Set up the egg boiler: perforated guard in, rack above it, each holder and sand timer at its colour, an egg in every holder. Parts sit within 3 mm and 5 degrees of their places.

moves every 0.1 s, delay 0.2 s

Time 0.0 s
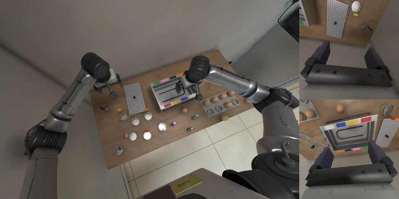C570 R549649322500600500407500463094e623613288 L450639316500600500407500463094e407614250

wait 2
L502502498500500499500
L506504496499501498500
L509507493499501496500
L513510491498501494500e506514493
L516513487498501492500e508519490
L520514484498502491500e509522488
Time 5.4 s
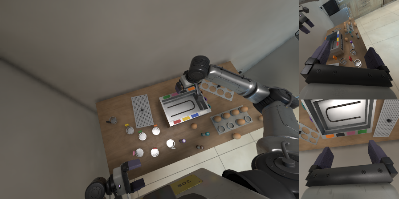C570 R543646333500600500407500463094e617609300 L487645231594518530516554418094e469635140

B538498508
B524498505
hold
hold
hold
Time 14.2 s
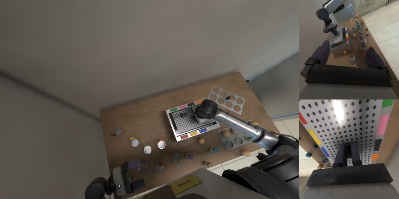C570 R569689288500600500471500596016e634629240 L491650220594518528514554417094e472640129

hold
R500507500
R501515500
R501523500e495506498
R500527501e493508498
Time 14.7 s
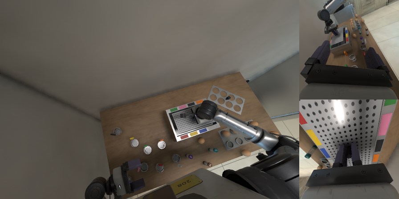C570 R570691288500600500470500596016e634630239 L491650220594518528514554417094e472640129

R500530501e490511497
R500531500e489511496
R500530499e490511496
R500527500e490510497
R500520500e492508498
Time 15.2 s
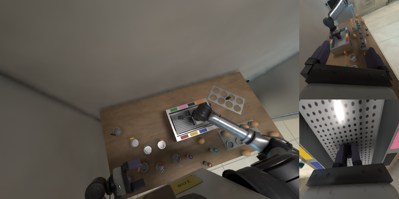C571 R573705286500600500468500595016e634634238 L496648216594518530516554418094e480638125

R500514500500500500512e494505499
R501507500
R500502500
hold
hold
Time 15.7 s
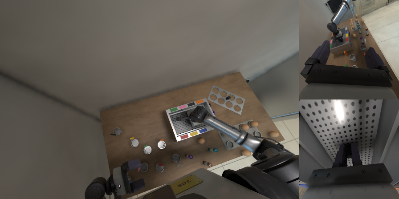C570 R570715288500600500470500595024e626638237 L491650220594518528514554417094e472640129

hold
R501488501500500500515
R503476502
R509466505
R517463509500501500500
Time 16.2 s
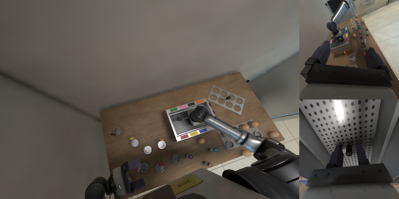C571 R574709286500600500468500595043e633635237 L496648216594518530516554418094e480638125

R527465515500504500500
R536471519500506500500e525469510
R543480523500510500500e523469508
R547486526500514500500
R549493526500517500500
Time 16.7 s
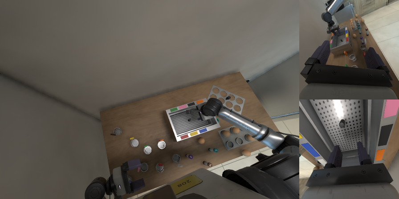C571 R588693295500600500476500597043e645621241 L496648216594518530516554418094e480638125

R549497526500517500500
R550500527500517500500
R550502528500517500500
R550505527500517499500
R549507526500517499500e498500509
